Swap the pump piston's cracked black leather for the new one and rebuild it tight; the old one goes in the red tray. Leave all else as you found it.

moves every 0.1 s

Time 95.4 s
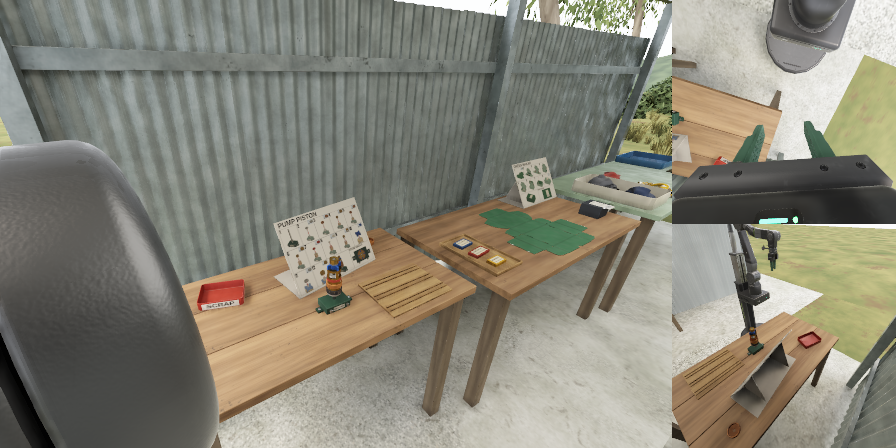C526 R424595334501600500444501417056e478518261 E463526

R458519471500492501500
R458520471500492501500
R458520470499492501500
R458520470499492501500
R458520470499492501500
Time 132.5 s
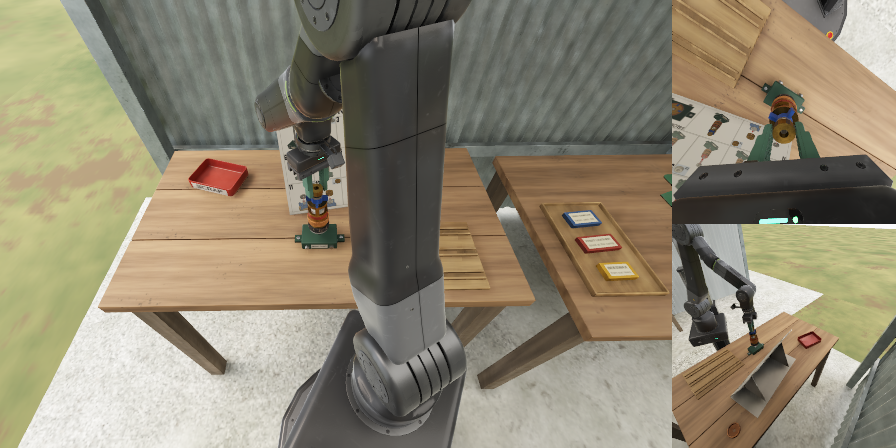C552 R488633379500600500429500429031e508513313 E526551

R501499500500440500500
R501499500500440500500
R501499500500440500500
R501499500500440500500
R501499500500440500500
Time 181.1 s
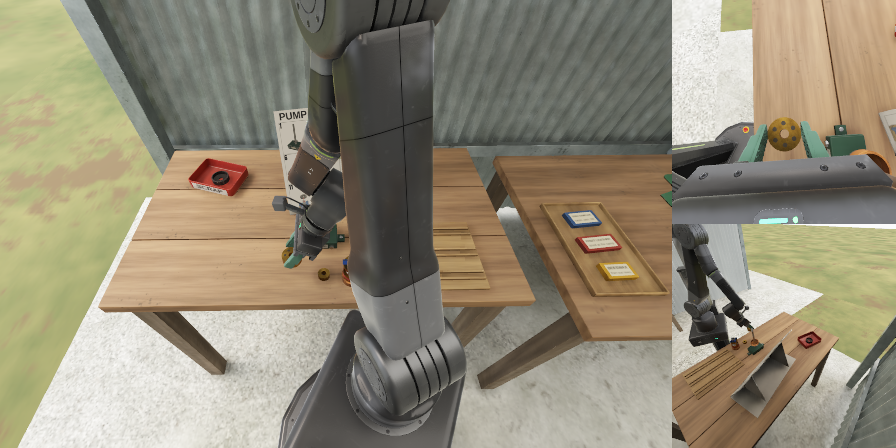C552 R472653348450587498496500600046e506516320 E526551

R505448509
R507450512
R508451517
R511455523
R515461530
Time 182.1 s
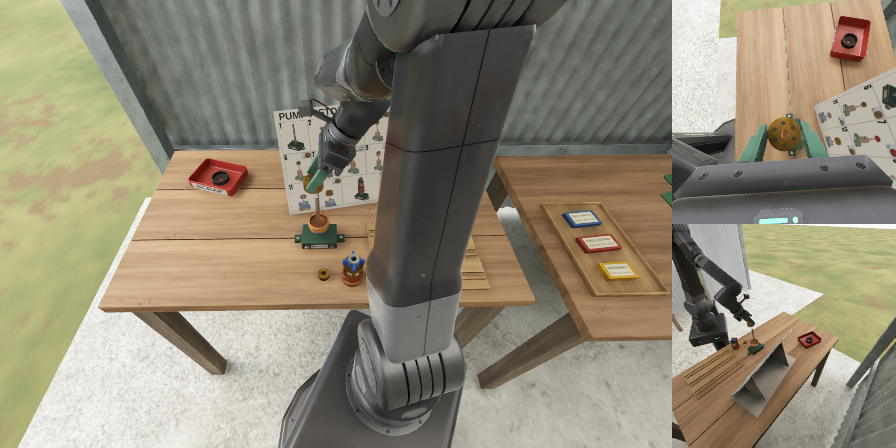C552 R486622378450587498496500600046e519510306 E526551

R505511510
R501506501
R501501499
hold
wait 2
R500503499
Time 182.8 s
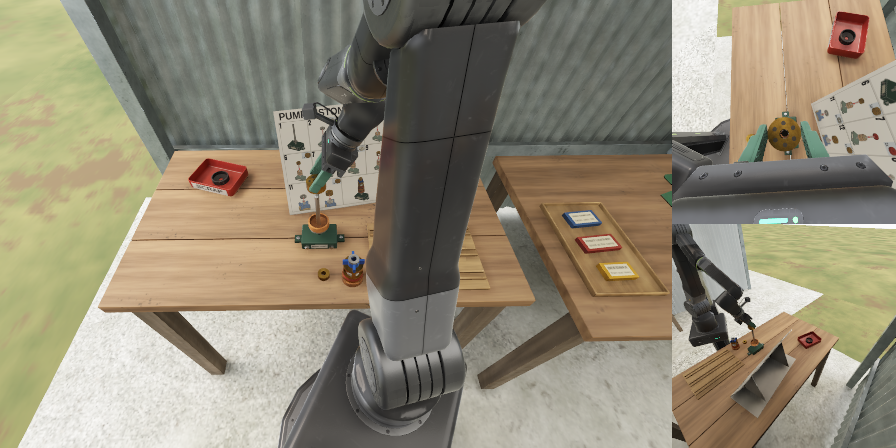C552 R486625379450587498496500600046e519511311 E526551

R500508499
R500515499
R501520499
R501529499
R501538499
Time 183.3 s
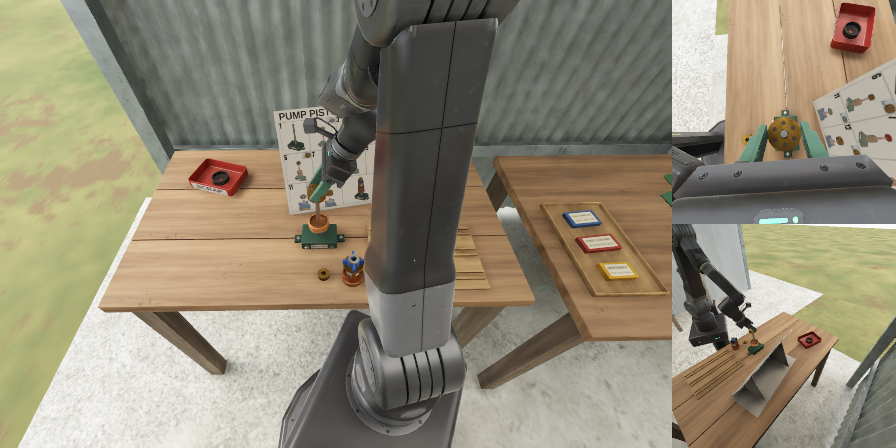C552 R486635379450587498496500600046e517514318 E526551

R501543499
R501542499
R501537499
R501531499
R501520499
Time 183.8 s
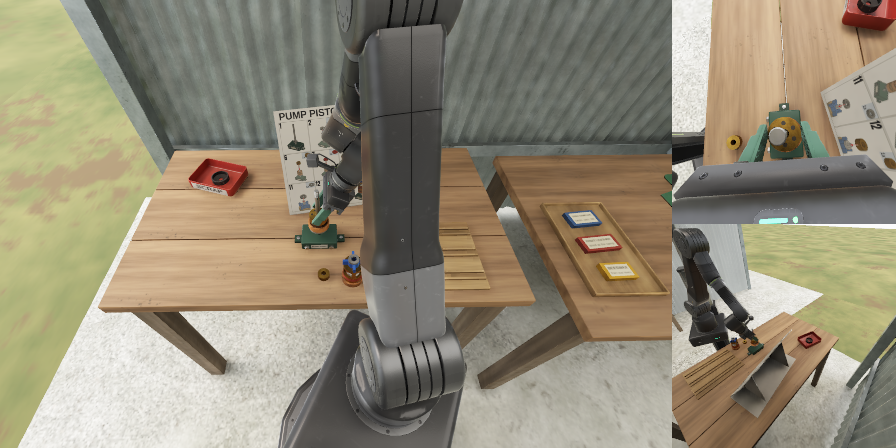C552 R486656379450587498496500600046e513522336 E526551

R501510499500500500512
hold
hold
hold
R500500498
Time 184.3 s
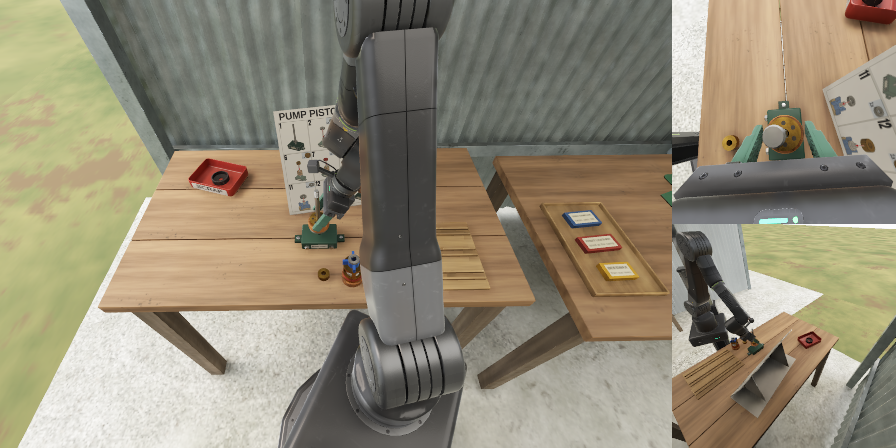C552 R486659379450587498496500600058e513524338 E526551

hold
hold
hold
R503493500
R508488499
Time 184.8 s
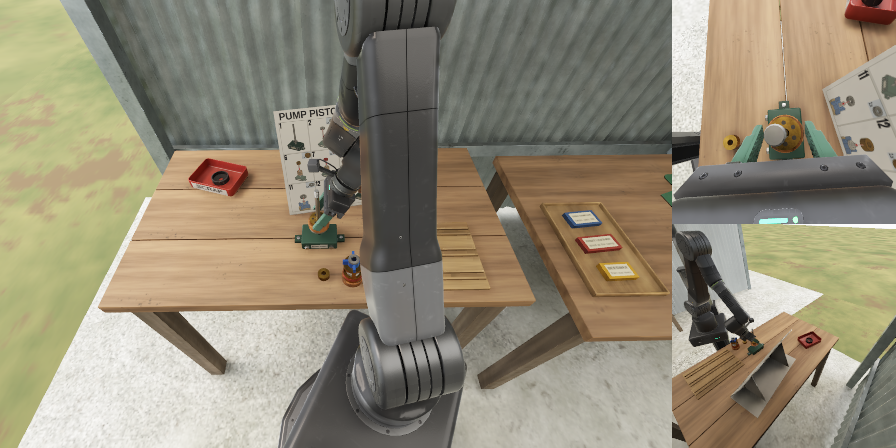C552 R487658379450587498496500600058e513524337 E526551

R522487498501500501500
R534490494
R539490482500500504500
R536488468499500508520
R527487457499500510500
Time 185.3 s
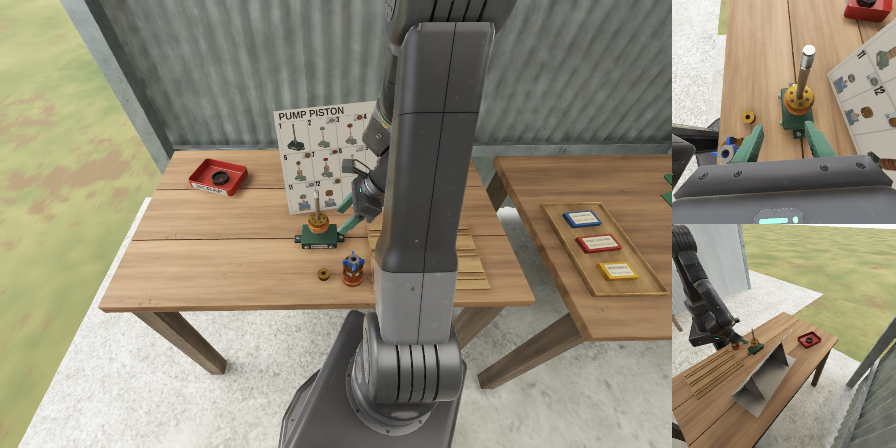C552 R504652370443582498496500600058e524519332 E526551

R518487451500500511500
R511489451500500511500
R508493455499500511500
R505500468499500508500
R503505482500500504500
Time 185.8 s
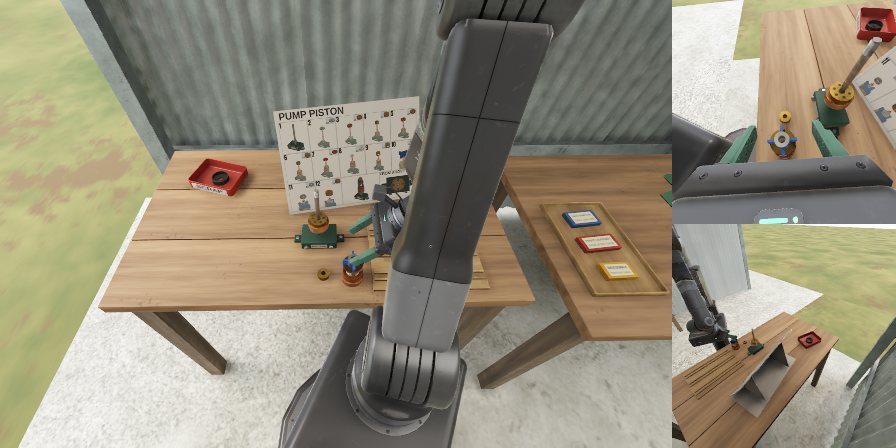C552 R509649349430571498497499600078e535517326 E526551

R501505493
hold
hold
hold
hold
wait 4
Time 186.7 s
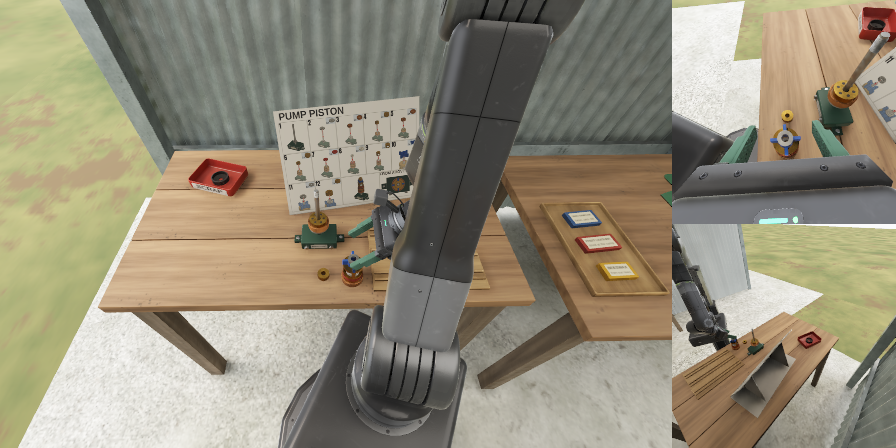C552 R509650348430571498497499600078e536517327 E526551

R499505499
R499512499499499501500
R499522499
R500532500500500500500
R500540499
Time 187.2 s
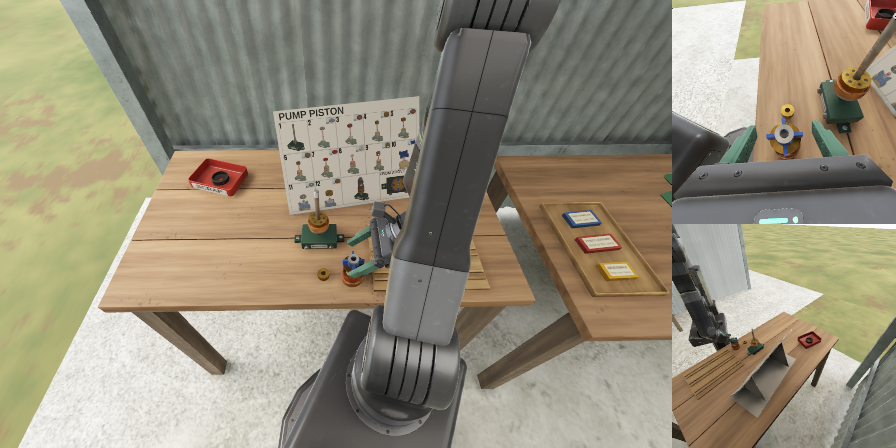C552 R509661348429571497496500600078e539524339 E526551

R500543499
R500540499
R500533499
R500522499
R500513499
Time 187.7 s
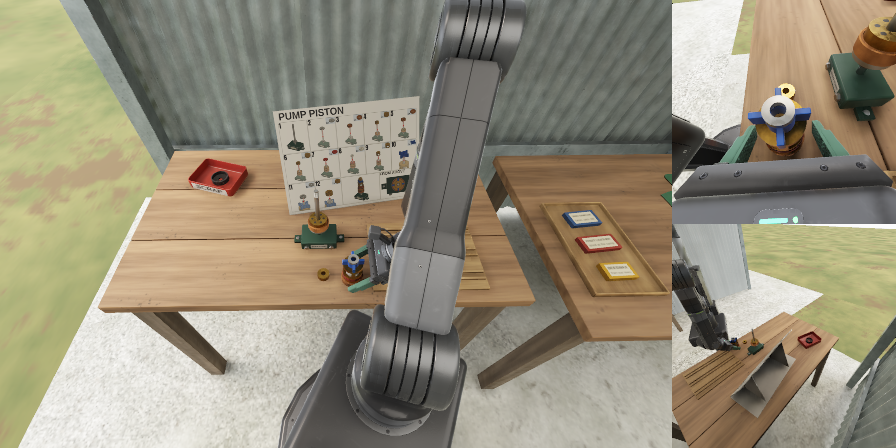C552 R509678348429570497496500600078e545542358 E526551

hold
hold
hold
R500500499500500500460
R500500499500500500460
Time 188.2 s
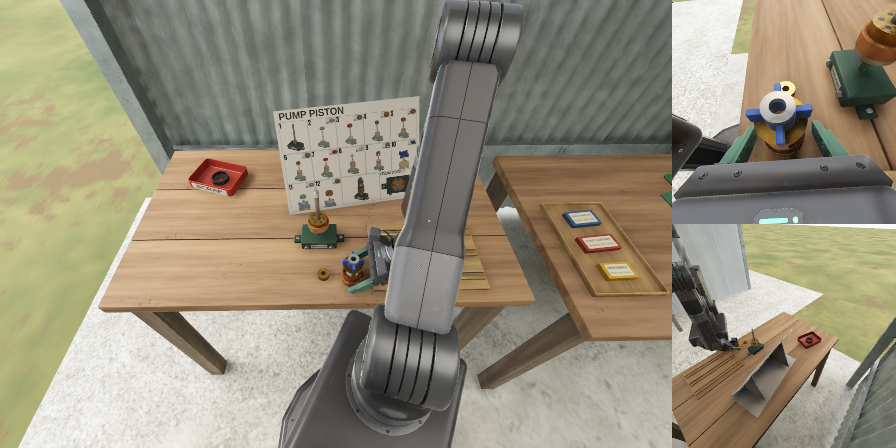C552 R509679348429571497496500600077e546544360 E526551

R500500499500500500460
R500499499500500500460
R500499499500500500490
R500499499500500500490
R500499499500500500490
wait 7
R500498499
hold
hold
hold
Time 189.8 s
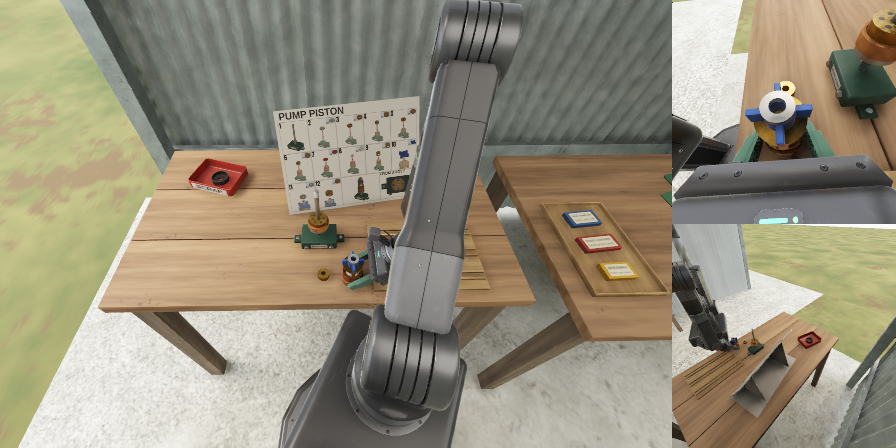C552 R509679348429571497496500600056e545544360 E526551

R500492498
R500484499
R500471499
R499459500
R498450501
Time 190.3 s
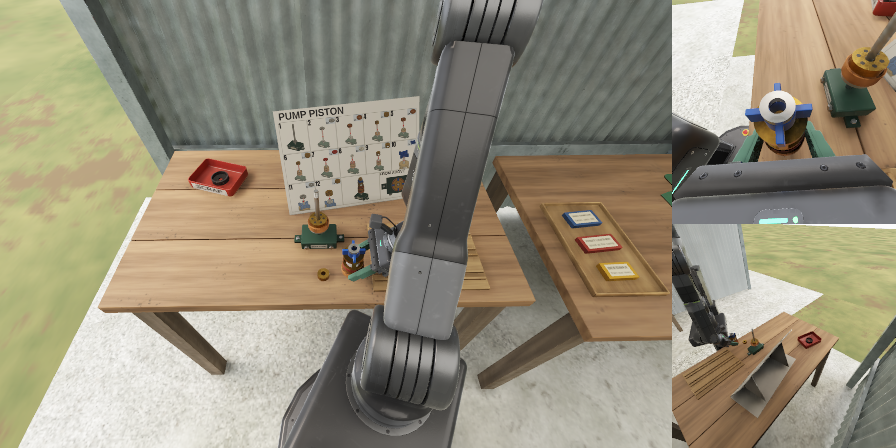C552 R508665348430571497496500600056e542532349 E526551

R497447503
R495447506
R493447509
R490449513
R487451517
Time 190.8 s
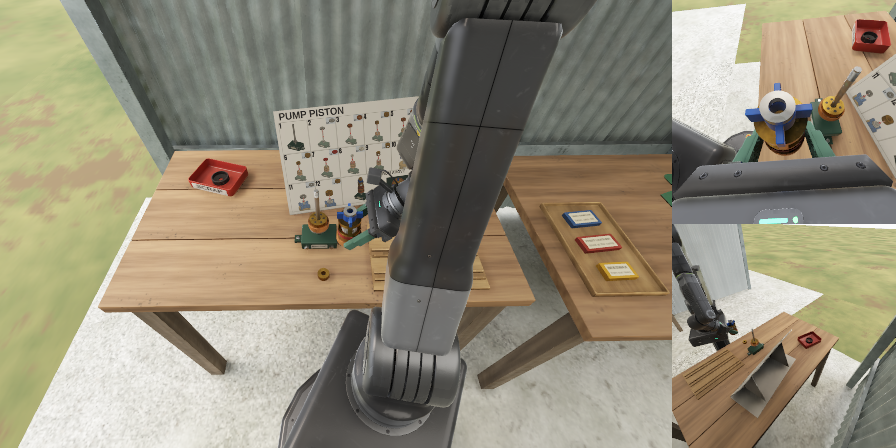C552 R505638353430571497496500600056e531513318 E526551

R482456523
R478462529
R474472536
R472482539
R472493538
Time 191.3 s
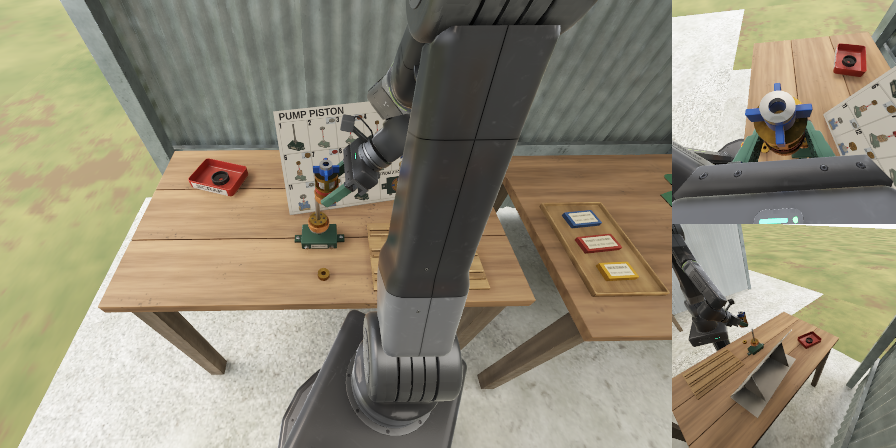C552 R491623371430571497496501600056e525510310 E526551

R476502533
R485508522
R494511510
R499507502
hold
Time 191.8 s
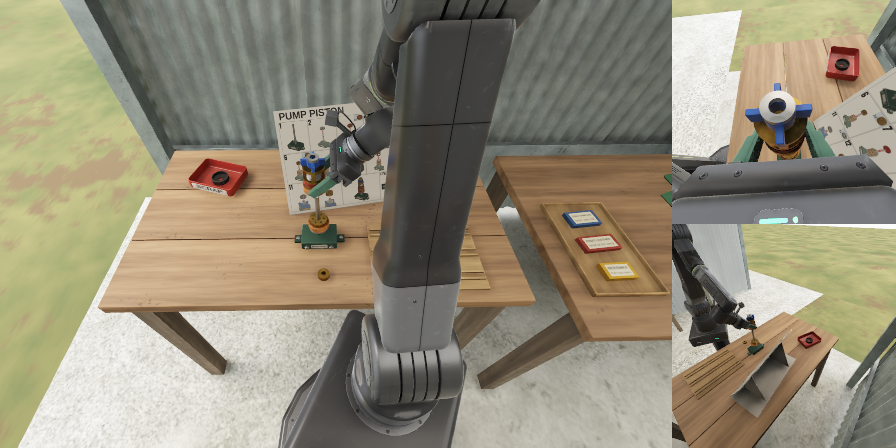C552 R485627379429571497496500600056e522514319 E526551

hold
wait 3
R502499499
hold
hold
R500498499
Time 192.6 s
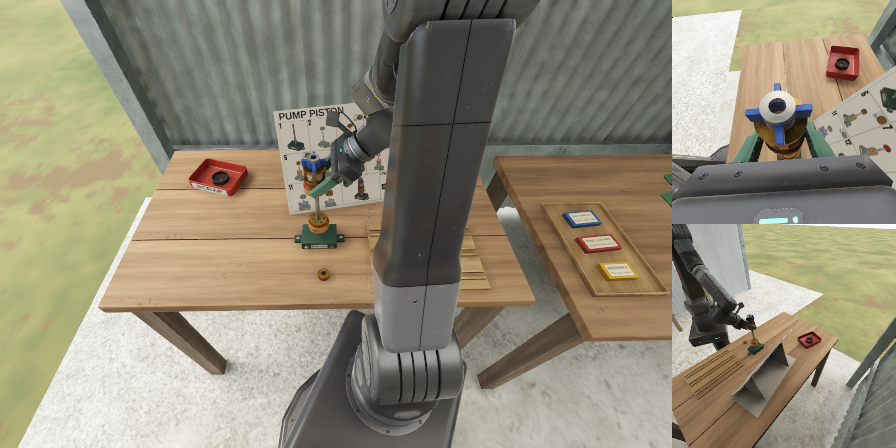C552 R486627379429571497496500600056e523514320 E526551

hold
R501501499
R501505499
R501511499
R500517499
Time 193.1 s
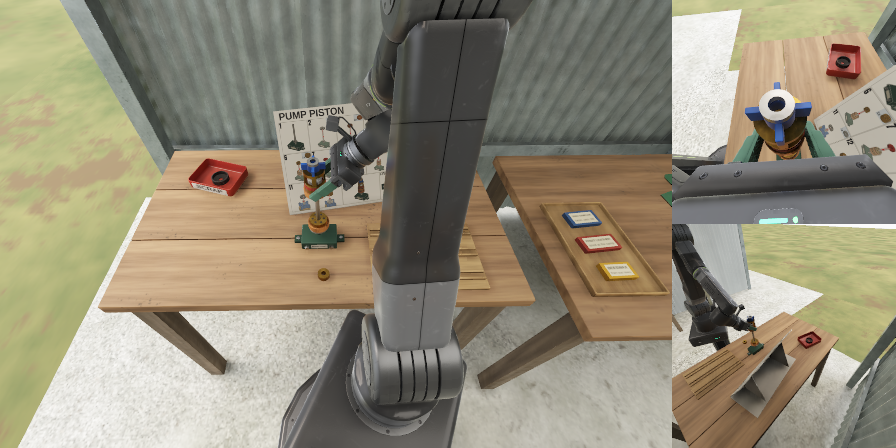C552 R486631379429571497496500600056e522515322 E526551

R500524499
R500527499
R500529498
R500529498
R500528499
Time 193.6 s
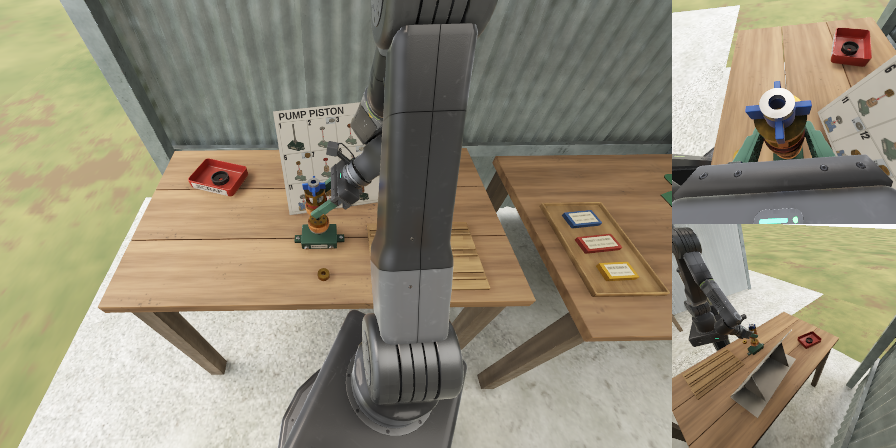C552 R486647379429571497496500600056e522521335 E526551

R500527499
R500523498
R500515499
R500507499500500500523
R500502498
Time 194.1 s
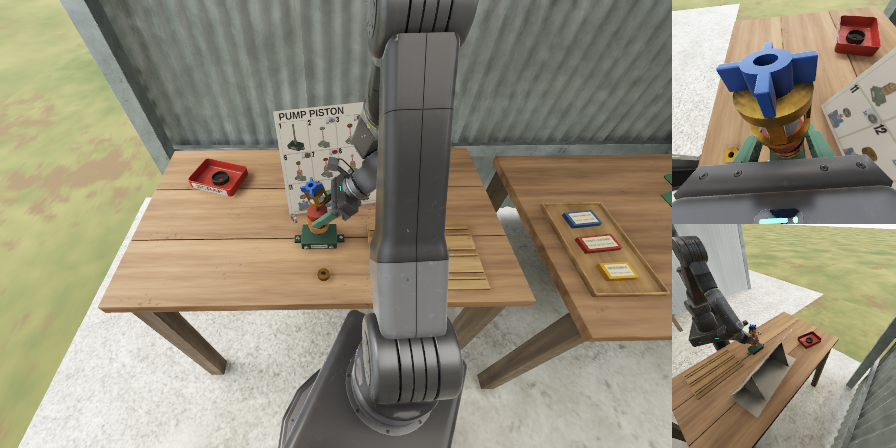C552 R486656379429571497496500600056e521527344 E526551

hold
hold
hold
hold
hold
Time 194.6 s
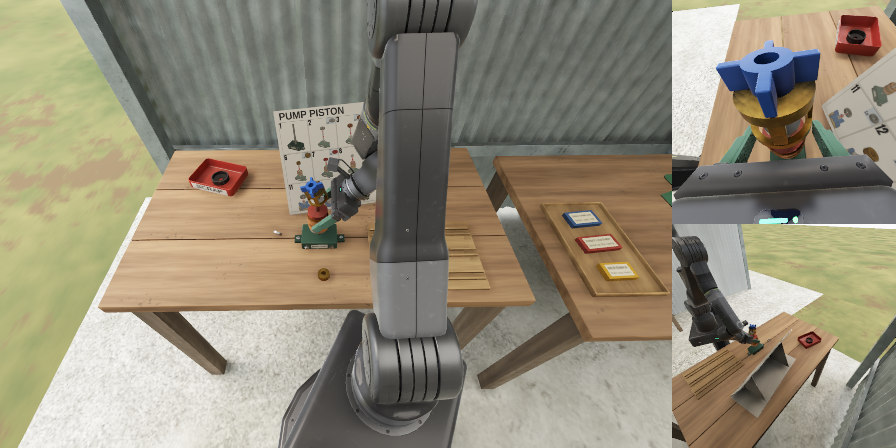C552 R486656379429571497496500600079e521527344 E526551

hold
hold
hold
hold
hold
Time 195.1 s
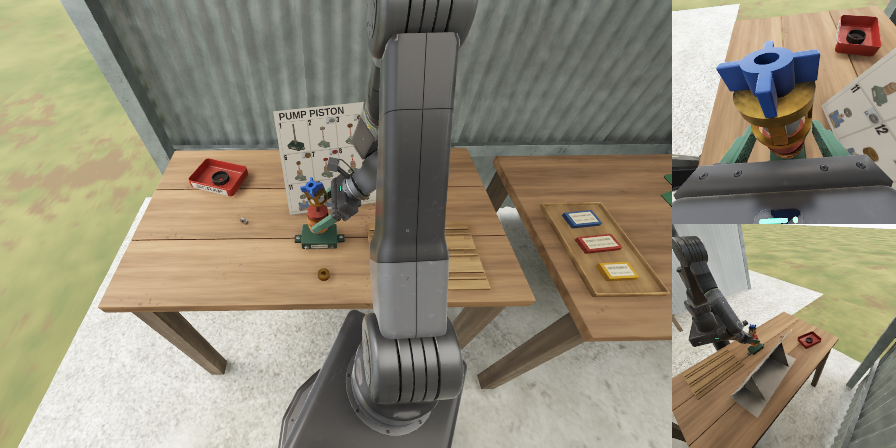C552 R486656379429571497496500600079e521527344 E526551

hold
hold
hold
hold
hold
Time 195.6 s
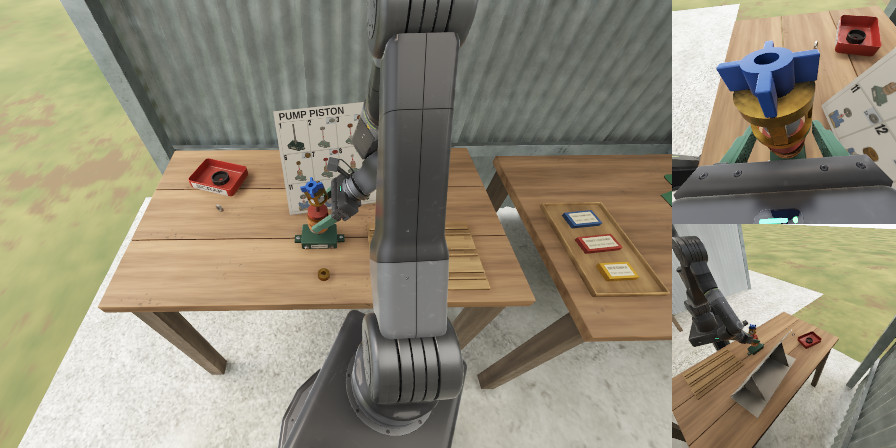C552 R486656379429571497496500600079e521527344 E526551

hold
hold
hold
hold
hold
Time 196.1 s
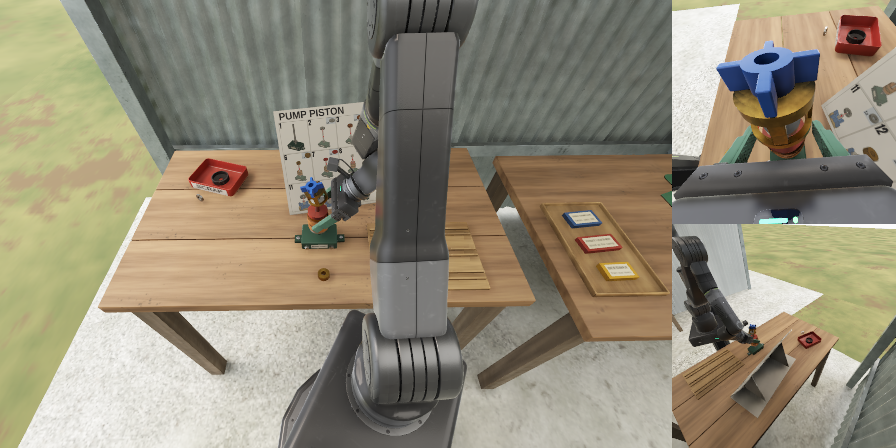C552 R486656379429571497496500600079e521527344 E526551

hold
hold
hold
hold
R500492499
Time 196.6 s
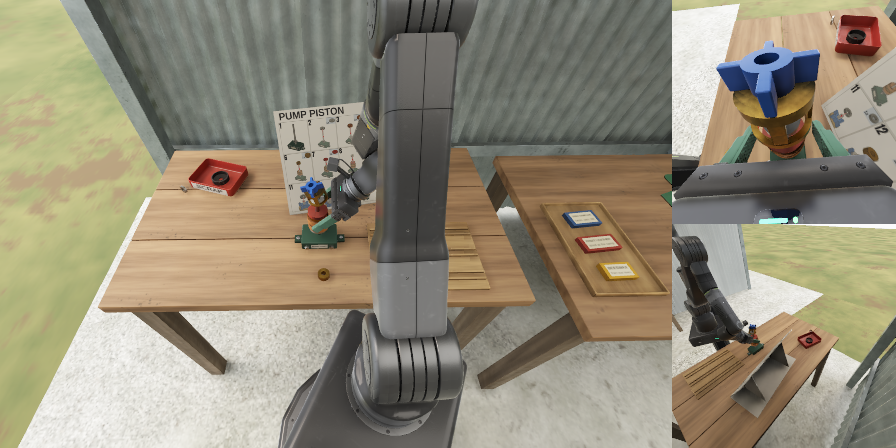C552 R486656379429571497496501600079e521527344 E526551

R500483499
R501469499
R501458499
R500449499
R500447498
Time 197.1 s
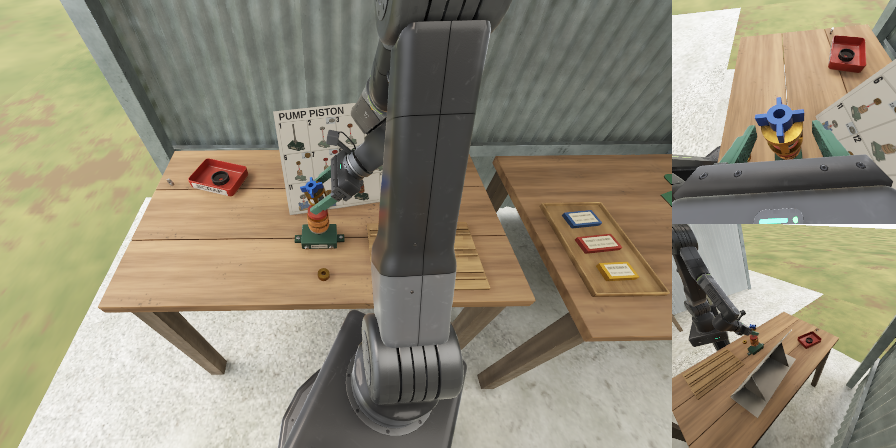C552 R486635379429571497496500600079e522518329 E526551

R500454496501498498500
R501465493502496496471
R501477489504492494500
R503487485505489491500
R503495482505487489500
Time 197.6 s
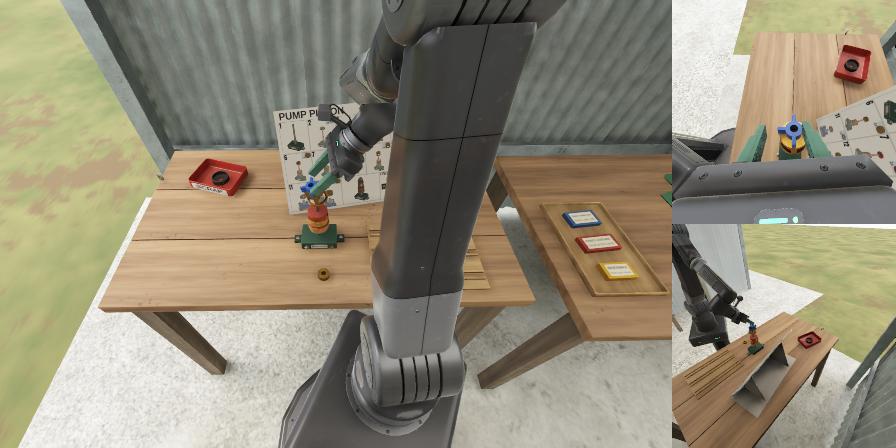C552 R487622374439579493483495598050e522511311 E526551

R503499481506486488500
R503502481506486487500
R504503481506486487500
R504504481506486488500
R504505481506487488500
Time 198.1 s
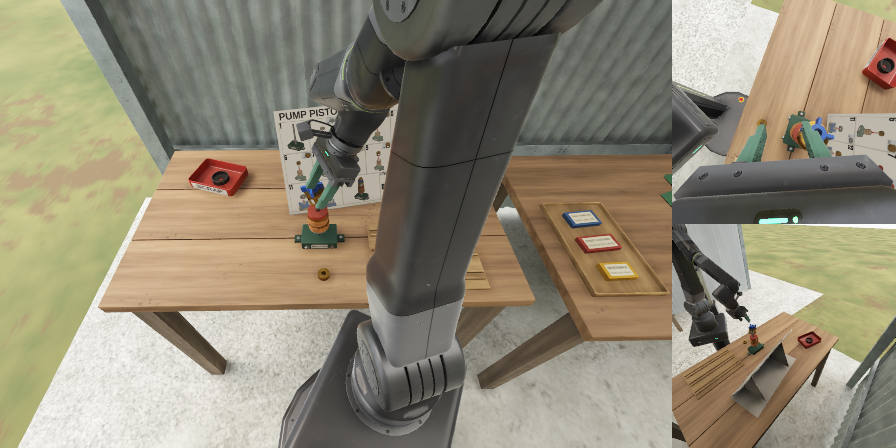C552 R488623364460591490457491590050e520508301 E526551

R504506482506487487500
R504508482506486487500
R504511482506486488500
R504513483506486488500
R504518483506486488500
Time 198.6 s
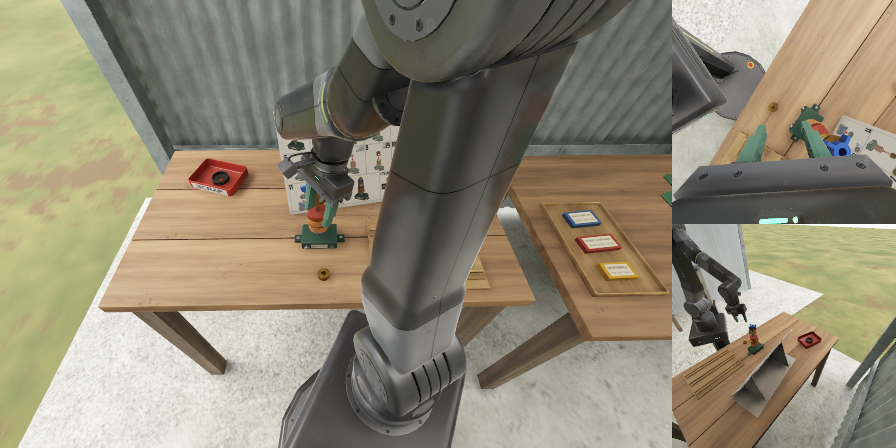C552 R490629355485599494434494575050e519507294 E526551

R504525483506487488500
R504537485505489490500
R503547489504491492500
R502553494503495495500
R501554498501498498500
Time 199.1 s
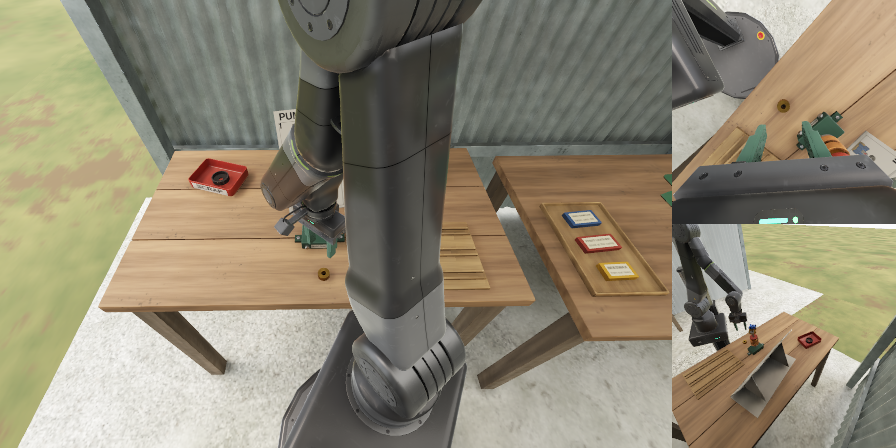C552 R492652349500600500422500563050e507511305 E526551

R501552499
R501547500
R501534499
R501521499
R501509499
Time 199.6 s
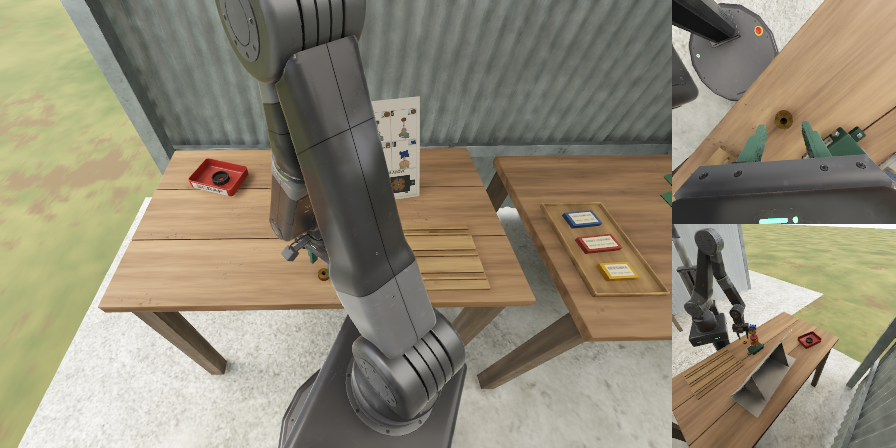C552 R492671349500600500422500563050e491522325 E526551

hold
hold
hold
hold
hold
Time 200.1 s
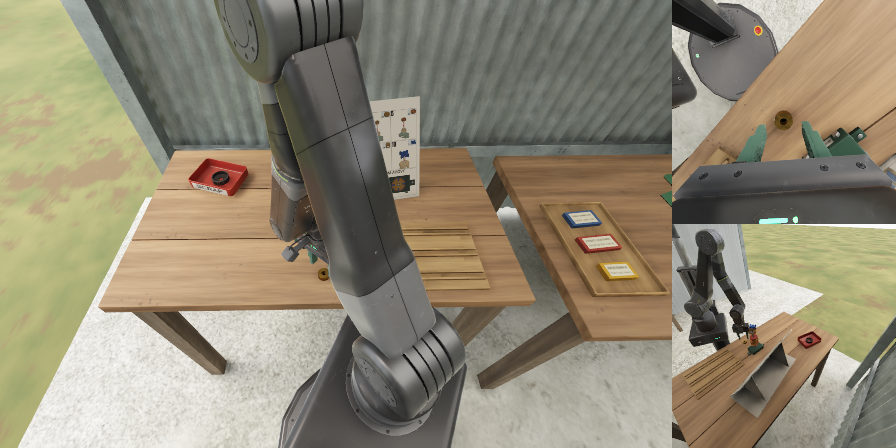C552 R492671349500600500422500563050e490523325 E526551

hold
hold
hold
R502504499
R502510499
R501517500
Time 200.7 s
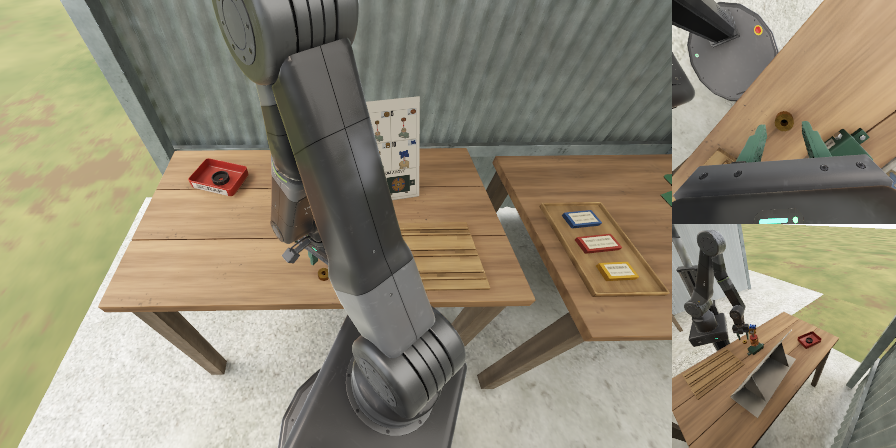C552 R492673349500600500422500563050e489525328 E526551

R501521500
R501518500
R501511499
R501505499
hold
